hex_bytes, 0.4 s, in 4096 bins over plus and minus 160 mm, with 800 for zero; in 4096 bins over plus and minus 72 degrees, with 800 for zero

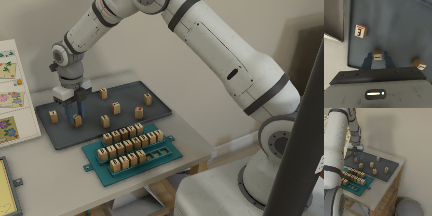R -246 631 854, 0 100 -1, 60 1 80, 34. Base. Camera 670, 3 57 82, 100 -5 0

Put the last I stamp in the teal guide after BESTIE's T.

801807820800800800B16800800800
